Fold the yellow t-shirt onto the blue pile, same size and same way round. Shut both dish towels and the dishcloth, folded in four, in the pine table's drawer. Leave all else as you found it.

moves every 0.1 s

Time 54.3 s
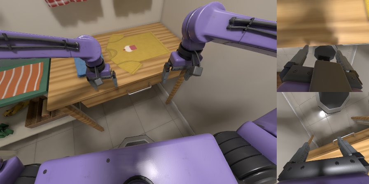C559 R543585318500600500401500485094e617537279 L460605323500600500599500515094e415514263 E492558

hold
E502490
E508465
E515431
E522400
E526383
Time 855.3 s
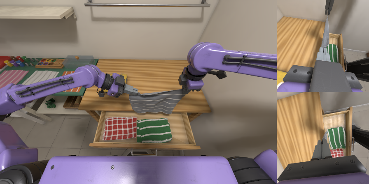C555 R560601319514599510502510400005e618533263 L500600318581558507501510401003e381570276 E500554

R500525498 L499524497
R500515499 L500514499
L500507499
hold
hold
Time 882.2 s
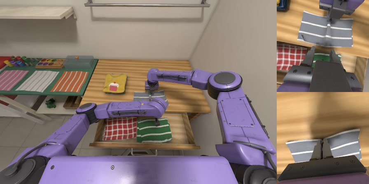C555 R526662363499600508600501502009e582571307 L523648325499588548600501501052e441614297 E500554

R500496509501500499500 L507506512
R500498509 L506505512
R500499510 L506506512
R500499511501500500500 L505505513e505500500
R499499513 L505505514e505501499
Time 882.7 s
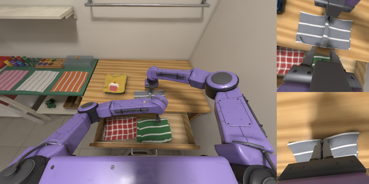C555 R526661367500600509600500502009e580572307 L526650330499588548600501501052e443613297 E500554

R499499514502500500500 L504505514
R500499512 L503504512
R500500509e497506501 L502503509
R500500506
hold
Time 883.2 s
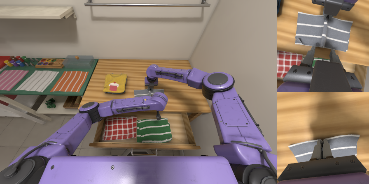C555 R526660371500600510600500502009e578573308 L527651334499588548600501501052e444613297 E500555

L500500501
hold
hold
L500501504
L500503508500500500497
L499506513
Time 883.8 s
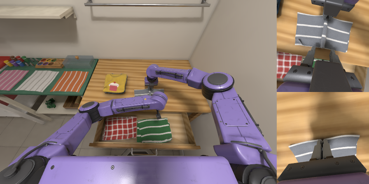C555 R526660371500599510600500502009e578574308 L527651336499588548600500501049e444612298 E500554

L499508516
L499510517
L499511516
L499512515
L499514513500500500496e502502498
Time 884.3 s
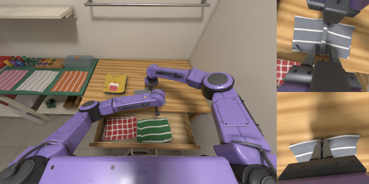C555 R526660371500599510600500502009e578574308 L526656342499588548600501501049e445611298 E500554

L500516512e502503497
L500517510e503504497
L500515509
L500512506
hold
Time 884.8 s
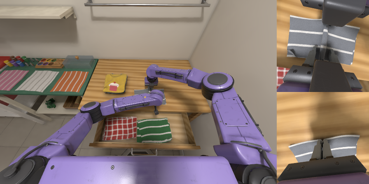C555 R526661371500599510600500502009e578574308 L526662346499588548600501501045e446612297 E500554

hold
hold
hold
L500500500500500499492
hold
hold
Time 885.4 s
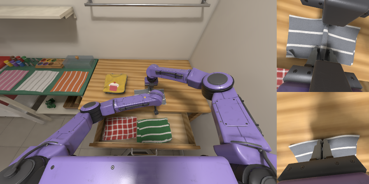C555 R526661371500599510600500502009e578574308 L526662346500588548600500501037e445612297 E500554

hold
L500500500500500500493
hold
L500500500500500500493
hold
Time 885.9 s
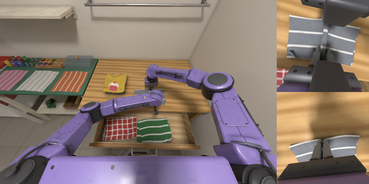C555 R526661371500599510600500502009e578574308 L526662346500588548600500501023e445612297 E500554

hold
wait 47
L500500500500500500492
hold
hold
hold
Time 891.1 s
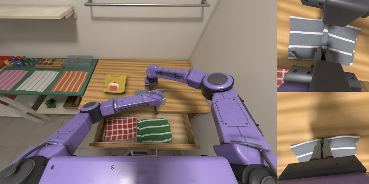C555 R526661371500599510600500502009e578574308 L526662346500588548600500501015e445612297 E500554

L500500500500500500494
hold
hold
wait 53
R500493500500501500500 L499493499
R500485500501502500500 L499485499500501500500
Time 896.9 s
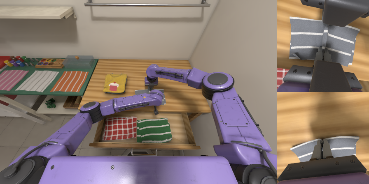C555 R526660371500599510600500501009e578574308 L526662346500588548600500501008e445612297 E500554

R501474500501503500500 L499474499500502500500e496493504
R501467499502504500500 L499467499500503500495e496492504
R501464499502504500500 L498463498500504500500e495491505
R502463498502504500500 L498462498500505501500e495490506
R503462497502507500500 L497461497500507501500e493489507
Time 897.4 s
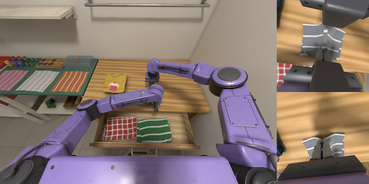C555 R526647371500599513600500496009e581566307 L526648346502588548600500495008e443609299 E500554

R504460496502510500500 L497460496500510500500e491488507
R507460492502513500500 L497459493500513500500e488488506
R508461489503514499500 L496459491500514500500e486487506
R510466487503515499500 L496464488500515500500e487490504
R510473485502516499500 L496471489500515500500
